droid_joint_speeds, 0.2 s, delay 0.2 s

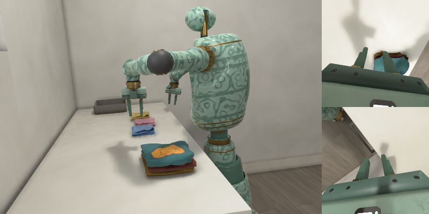R joints 52 91 -73 119 86 -68 -36, 357 -449 867, 17 -4 -98, 99 1 17, 32. L joints 107 73 -107 129 -123 100 -53, 368 316 980, 0 0 -100, -97 -23 0, 41. Torso joints 333. Base. Camera -66 1510 1282, 25 -94 -22, -97 -24 -6

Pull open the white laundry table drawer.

[-0.28, 0.15, -0.51, 0.14, -1.84, 0.97, 0.63, 0.71, 0.00, -0.01, 0.00, -0.01, 0.00, 0.00, 0.00, 0.63, 0.000, 0.000, 0.000, 0.00]
